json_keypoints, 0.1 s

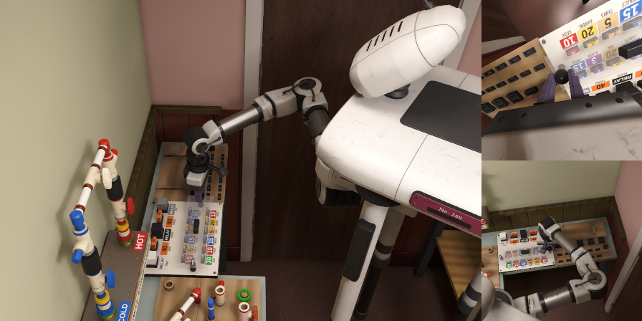R 676 26 59, 0 0 -100, -38 93 0, 25. Base. Camera -33 845 1156, 42 -62 -66, -82 -57 1
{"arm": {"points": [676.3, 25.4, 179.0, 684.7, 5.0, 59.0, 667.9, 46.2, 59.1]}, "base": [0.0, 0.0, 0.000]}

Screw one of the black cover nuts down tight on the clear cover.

{"arm": {"points": [676.3, 25.2, 179.0, 676.1, 15.4, 59.0, 676.7, 35.4, 59.0]}, "base": [0.0, 0.1, 0.000]}
